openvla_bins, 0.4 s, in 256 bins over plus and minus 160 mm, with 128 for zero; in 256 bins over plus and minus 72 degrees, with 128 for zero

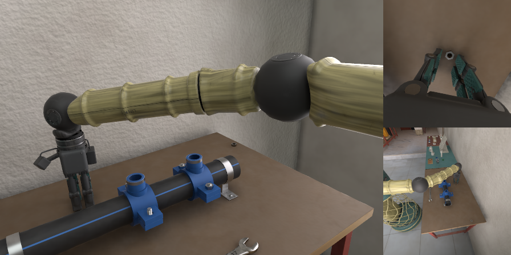R -278 178 752, 4 93 37, -36 -33 87, 33. Camera 453, -4 -93 -37

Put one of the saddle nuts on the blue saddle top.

128 128 129 128 128 128 21
